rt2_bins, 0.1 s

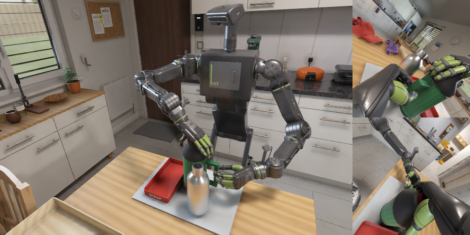R 494 3 201, 0 -1 -100, 7 100 -1, 96, tips 14 -22 117, 21 116 119, 4 115 120, -13 116 116, -28 111 97. L 503 104 131, -5 -99 -14, -100 5 0, 16, tips 14 -30 124, 16 -60 125, 3 -61 126, -13 -61 122, -27 -57 109. Base. Camera 1141 280 703, -78 -43 -45, -46 88 -5

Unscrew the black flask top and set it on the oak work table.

0 128 129 128 128 130 100 0 127 128 128 128 128 128 128 128 128 128 128 128 128 128 128 128 128 128 128 128 128 251 128 128 128 128 128 128 128 128 128 128 128 128 128 128 128 128 128 128
